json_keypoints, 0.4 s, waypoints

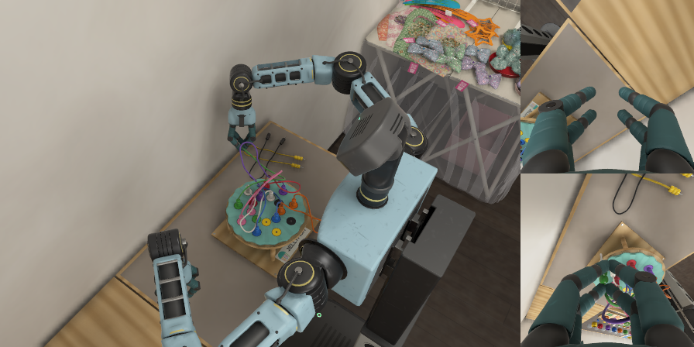R 525 -138 241, -16 22 -96, -80 -60 0, 0, tips 19 -3 131, 19 7 133, -19 4 131, -19 -8 131. L 363 337 230, 0 0 -100, 68 73 0, 30, tips 18 23 131, 19 -23 131, -19 -23 131, -19 23 131. Base. Camera -99 628 1360, 36 -50 -79, -81 -59 0
{"right": {"points": [544.9, -164.7, 356.3, 533.5, -132.4, 240.8, 517.5, -144.4, 240.8], "thumb": [19.0, -2.6, 131.2], "index": [18.6, 6.7, 133.1], "middle": [-18.6, 3.5, 131.0], "ring": [-18.6, -7.9, 131.0]}, "left": {"points": [363.0, 337.5, 349.9, 379.7, 355.6, 229.9, 345.9, 319.3, 230.0], "thumb": [18.3, 22.9, 131.0], "index": [18.6, -22.9, 130.9], "middle": [-18.6, -23.3, 130.8], "ring": [-18.6, 23.2, 131.4]}, "base": [0.0, 0.0, 0.000]}

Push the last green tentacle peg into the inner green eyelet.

{"right": {"points": [511.1, -165.4, 409.6, 509.7, -122.0, 297.3, 490.0, -127.4, 297.3], "thumb": [18.9, 19.5, 118.0], "index": [18.6, -29.2, 108.1], "middle": [-18.6, -26.1, 110.2], "ring": [-18.6, 22.9, 111.0]}, "left": {"points": [362.8, 337.3, 350.0, 379.6, 355.5, 230.0, 345.8, 319.2, 230.1], "index": [18.6, -23.1, 130.9], "middle": [-18.6, -23.4, 130.7], "ring": [-18.6, 23.3, 131.3]}, "base": [0.0, 0.1, 0.000]}
